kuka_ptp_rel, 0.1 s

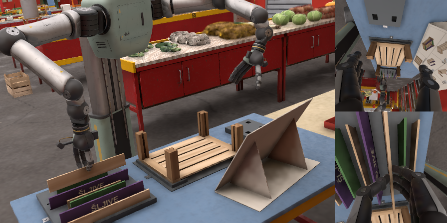R joints 79 93 -117 110 -57 -9 -56, 274 -515 91, -7 3 -100, -93 36 8, 0, tips 0 -9 144, 23 8 146, 0 8 146, -23 8 146. L joints 95 34 -112 68 -64 41 -70, 600 175 253, -18 -48 -86, 94 -35 -1, 126, tips 0 76 145, 23 -74 147, 0 -74 147, -23 -74 147. Torso joints 910. Base. Camera 1294 -1302 722, -58 74 -34, 81 58 -10

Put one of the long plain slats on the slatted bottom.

R: PTP_REL {A1 0.28, A2 -0.95, A3 1.32, A4 3.08, A5 -2.02, A6 -0.99, A7 4.02}
